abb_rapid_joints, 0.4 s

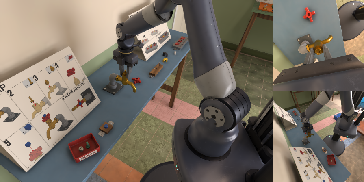R joints 49 42 85 0 53 77, 369 -358 126, 0 0 -100, -81 59 0, 30. Torso joints 548. Camera 352 394 686, -4 -75 -66, -100 1 6
MoveAbsJ [49.2,42.0,84.8,0.0,53.3,77.0], vmax, fine, tool0;
g_MoveTo 29.9;
Set_torso [548.4];

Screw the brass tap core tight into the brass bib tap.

MoveAbsJ [49.5,41.8,84.9,0.6,52.9,126.3], vmax, fine, tool0;
g_MoveTo 0.0;
